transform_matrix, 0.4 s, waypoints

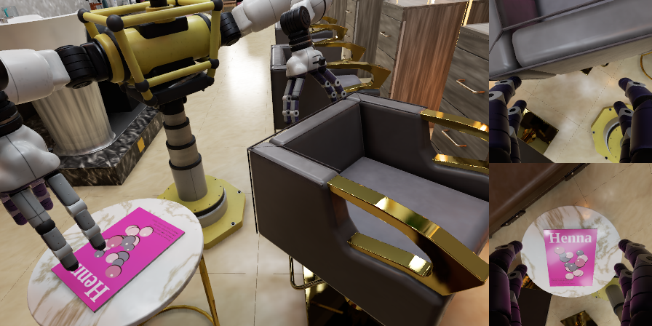R 616 -634 230, 0 0 -100, -98 -20 0, 202, tips 29 -117 234, 29 117 234, -29 116 235, -29 -117 235. L 595 315 164, 31 -1 -95, -26 -96 -8, 202, tips 29 117 234, 29 -119 234, -29 -117 235, -29 117 235. Camera 1274 -616 662, -66 52 -54, 67 74 -10
right matrix: 0.199 -0.980 -0.001 0.616 -0.980 -0.199 -0.001 -0.634 0.001 0.001 -1.000 0.230; gripper: 0.202; thumb: 0.029 -0.117 0.234; index: 0.029 0.117 0.234; middle: -0.029 0.116 0.235; ring: -0.029 -0.117 0.235
left matrix: 0.914 -0.262 0.309 0.595 -0.273 -0.962 -0.009 0.315 0.299 -0.076 -0.951 0.164; gripper: 0.202; thumb: 0.029 0.117 0.234; index: 0.029 -0.119 0.234; middle: -0.029 -0.117 0.235; ring: -0.029 0.117 0.235

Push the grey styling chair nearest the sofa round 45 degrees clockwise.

right matrix: 0.199 -0.980 -0.003 0.616 -0.980 -0.199 -0.002 -0.634 0.002 0.003 -1.000 0.231
left matrix: 0.910 -0.277 0.309 0.601 -0.288 -0.958 -0.012 0.322 0.299 -0.078 -0.951 0.165; index: 0.029 -0.119 0.233; middle: -0.029 -0.117 0.234; ring: -0.029 0.117 0.234
